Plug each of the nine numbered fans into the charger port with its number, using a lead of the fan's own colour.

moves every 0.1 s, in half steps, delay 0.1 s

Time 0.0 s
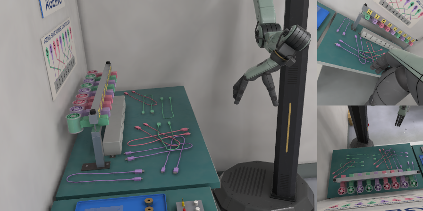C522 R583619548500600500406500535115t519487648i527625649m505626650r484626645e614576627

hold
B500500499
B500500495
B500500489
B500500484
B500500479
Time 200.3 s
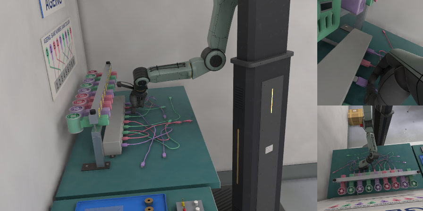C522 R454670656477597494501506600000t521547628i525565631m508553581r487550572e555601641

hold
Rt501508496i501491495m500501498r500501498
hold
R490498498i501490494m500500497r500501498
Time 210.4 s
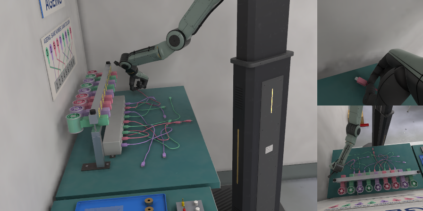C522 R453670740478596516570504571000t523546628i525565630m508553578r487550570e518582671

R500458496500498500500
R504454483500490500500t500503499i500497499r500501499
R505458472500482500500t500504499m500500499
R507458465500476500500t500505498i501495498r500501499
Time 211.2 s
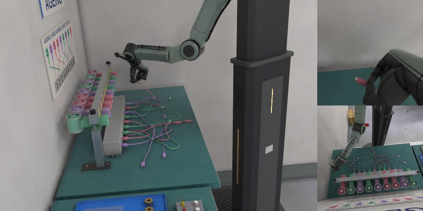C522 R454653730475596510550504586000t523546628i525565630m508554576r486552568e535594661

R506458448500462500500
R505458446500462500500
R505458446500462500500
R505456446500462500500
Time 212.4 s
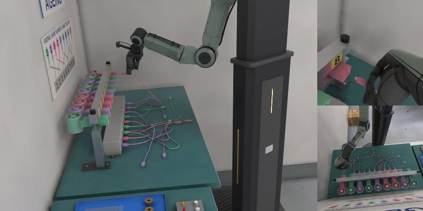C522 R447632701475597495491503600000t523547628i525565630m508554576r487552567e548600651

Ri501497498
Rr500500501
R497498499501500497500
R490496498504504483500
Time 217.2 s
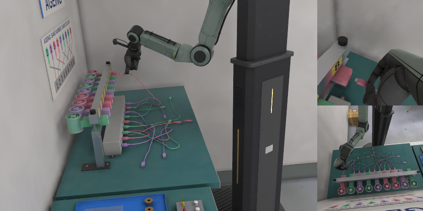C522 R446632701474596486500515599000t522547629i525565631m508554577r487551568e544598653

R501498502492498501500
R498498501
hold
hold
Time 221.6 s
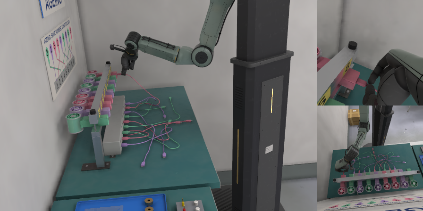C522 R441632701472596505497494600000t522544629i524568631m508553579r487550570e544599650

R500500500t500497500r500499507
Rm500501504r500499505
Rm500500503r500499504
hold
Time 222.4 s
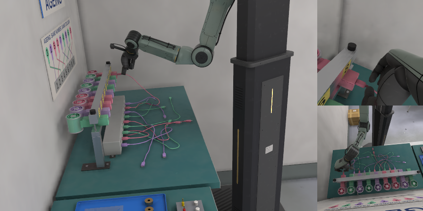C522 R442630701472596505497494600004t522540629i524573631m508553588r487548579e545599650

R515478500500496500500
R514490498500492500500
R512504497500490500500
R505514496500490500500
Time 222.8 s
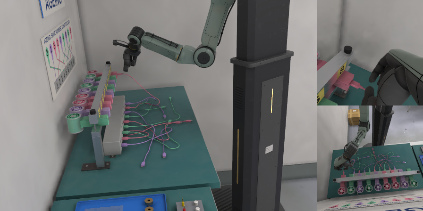C522 R445626700472596504493494600004t522540629i524573631m508553589r487549580e547599650

R501516497
R499510498499498498500
hold
R500500500
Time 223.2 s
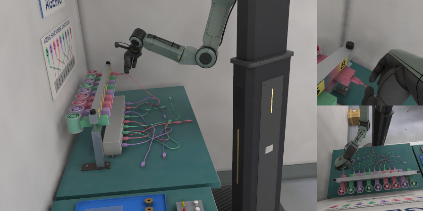C522 R445629700472596502489494599004t522540629i524573631m508553589r487549580e549600649

hold
R502494499
R500482500e502482499
R500466500e502464499
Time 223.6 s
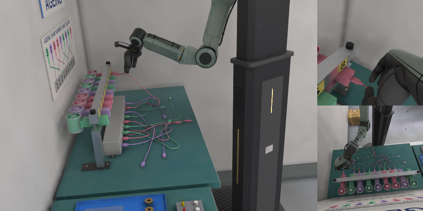C522 R445628700472596502489494599004t522540629i524573631m508553589r487549580e549600649

R500454500e502456499
R502450499e500458500
R500452500e500460500
R500460500e502460499
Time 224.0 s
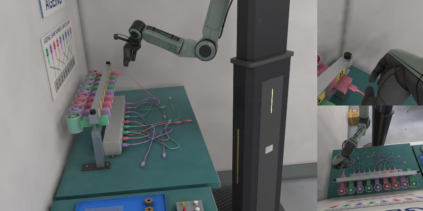C522 R445618700472596502489494599004t522540629i524573631m508553589r487549580e549591650

R498474501e504462500
R500492500
hold
hold
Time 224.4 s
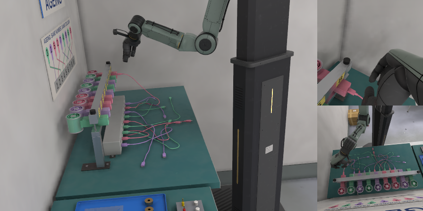C522 R445613700472596502489495599004t522540629i524573631m508553589r487549580e549584649

hold
hold
R511508489498490501500
R521520478498480501500
R530530472500470500500
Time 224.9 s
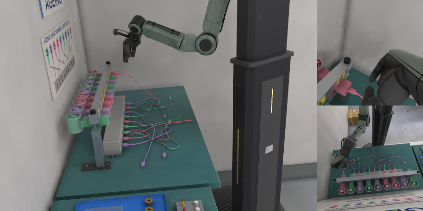C522 R446614699472596501486495599004t522540629i524573631m508553589r487549580e551585649

R536534467498462501500
R542540461498452501500
R546546455497446499500
R547548452497444499500
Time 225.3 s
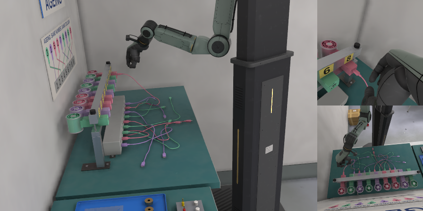C522 R454622691474596492459496591004t522540629i524573631m508553589r487549580e566587646

R547548452496444500500
R546548455496446500500
R546546455497446499500
R545548453499446498500
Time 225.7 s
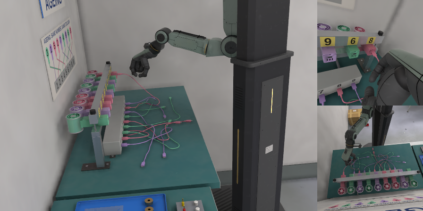C522 R464632680481596481425498566004t522540629i524573631m508553589r487549580e580587641

R545548453497448499500
R544548451497448497500
R546550450498444496500
R550554449498442496500
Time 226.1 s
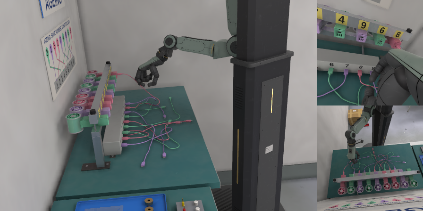C522 R475643670491596475405500532004t522540629i524573631m508553589r487549580e585587637

R549554447498444496500
R546552450498448496500
R542548454498452496500
R536546461498460496500
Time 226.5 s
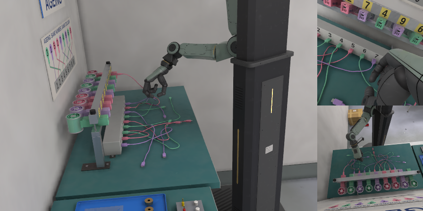C522 R486654658504596474400502490004t522540629i524573631m508553589r487549580e586587636

R530546468499472498500
R523544477499484498500
R514538487
R505530496500498500500
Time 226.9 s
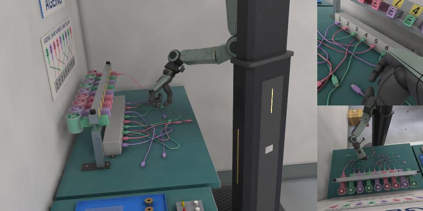C522 R493664651511596476405503468004t522540629i524573631m508553589r487549580e585587637

R500518500
hold
R500500500
hold
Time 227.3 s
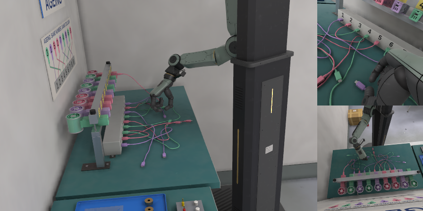C522 R494669651512596476406503467004t522540629i524573631m508553589r487549580e584587637

hold
hold
R498498501
hold
hold
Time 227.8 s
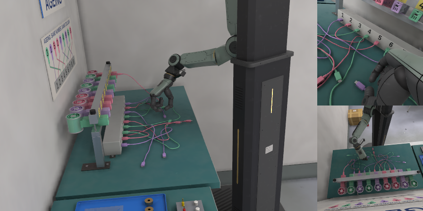C522 R493668651512596476405503468004t522540629i524573631m508553589r487549580e584587637

R500502500
R504516498500502500500
R506530500499502498500
R504530500
R501520502
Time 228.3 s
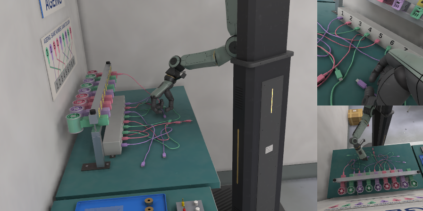C522 R494672651512596475405504468004t522540629i524573631m508553589r487549580e584587638

R500514500
R500512500
hold
R502504499i500501500
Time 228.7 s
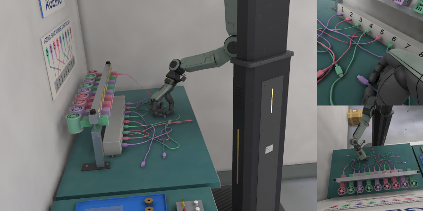C522 R494675651512596475405504468003t523540629i524572630m508553589r487549580e582587638

hold
hold
Rt500503500i500497501
Rt500504500i500496501
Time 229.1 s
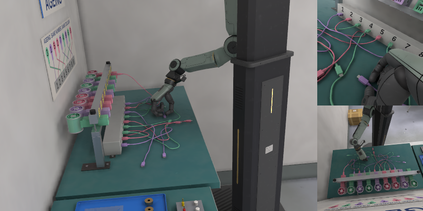C522 R494675651512596475405504468003t523540628i524573630m508553589r487549580e582587638

hold
Rt499504500i500495500
Ri500495500
Rt500503500i500498500
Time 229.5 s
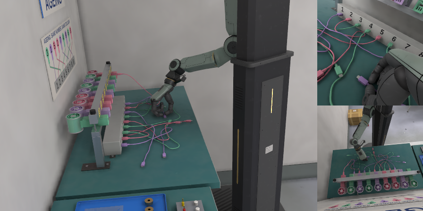C522 R494675651512596475405504468000t523544628i524569630m508553589r487549580e582587638

Rt500501499i500498499r500500499
R502504499t501502499i501497499m500500497r500500497
R502500499m500500496r500500496
R502492499t500502499
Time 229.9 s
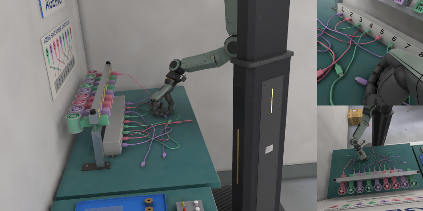C522 R494675651512596475405504468000t522546628i525566630m508553589r487549579e582587638

R502486499t500503499m500500497r500501497
R500482500i500497499m500500496r500501497
R500482500r500500497
R498480501m500500496r500500497
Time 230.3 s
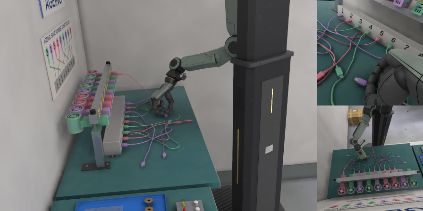C522 R495673651512596475405504468000t522546628i525565630m508553584r487549574e584587638

R500484500t500503499m500500497r500501497
Rm500501497
hold
hold
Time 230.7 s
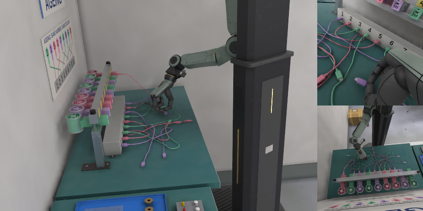C522 R494670651512596476405504468000t522546628i525565631m508553579r487550571e584587637

Rt501504498m500500499r500501499
R496492502500504500500
R493476503500510500500
R481472510497518499500
R463482520496528500500
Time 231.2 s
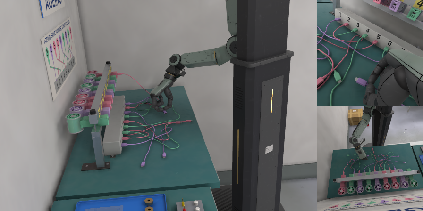C522 R494667651511596475404504472000t522546628i525565631m508554578r487551570e585587637

R442492531495538498500i501496498r500500499
R427500537493546499500
R419498540492552501500t501505498m500500499
R421496540492556501500t501506497i501495497r500500499
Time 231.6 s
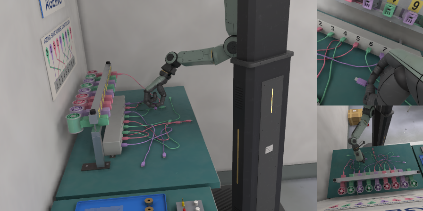C522 R481665657505595468400505499000t522546628i525565631m508554578r487551569e581587640

R428488535493556503500i501494497m500500498
R440482527495554504500t501507497i501493496
R453482522495550504500t501508496i501492495
R462478518496544506500
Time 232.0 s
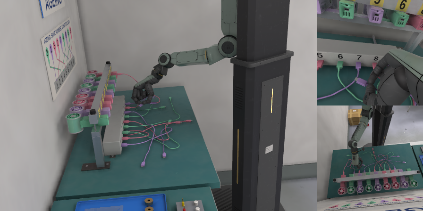C522 R465663664490592463408505539000t522547628i525565631m508554576r487551568e576587643

R471474512498540505500
R477470507497540503500r500501499
R484468504495540504500
R488466503495538504500
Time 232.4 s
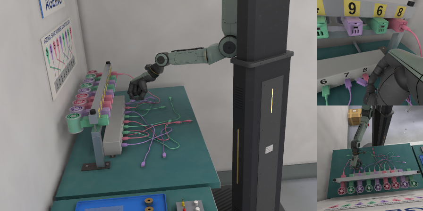C522 R457657667476591466425505566000t522547628i525565631m508554576r487552568e577587643

R491466499497538503500
R497460497498540505500
R500456494498540505500
R502454490496540506500
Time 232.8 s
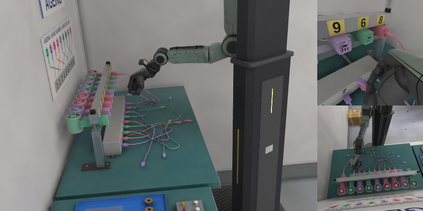C522 R455649668463589472447504585000t522547628i525565631m508554576r487552567e579587642

R503452488496542506500
R503452486498542505500
R489462485498536505500
R475476487499528503500
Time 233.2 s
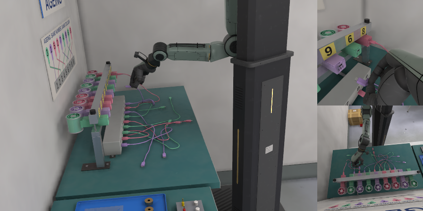C522 R455638666452586484476504597000t522547628i525565631m508554576r487552567e580587643

R468492492498518501500
R470500495t501507496i502493496
R482502499t500506497i501494497
R494500500500500500500t500504498i501496498
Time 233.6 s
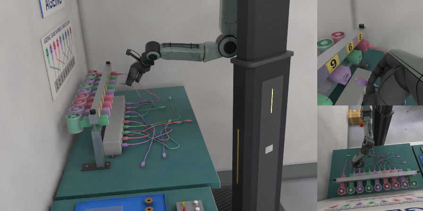C522 R449635664448585491490505599000t522547628i525565631m508554576r487552567e572588643

Rm500500501r500499501
R502500499
hold
R500500500
